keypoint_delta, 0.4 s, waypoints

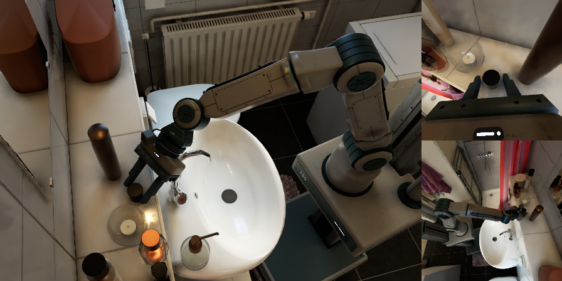R -137 805 377, -56 62 -54, -69 0 72, 50. Camera 2040, 4 84 54, 100 -4 0

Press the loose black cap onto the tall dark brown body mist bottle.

R500500499487499515513499487
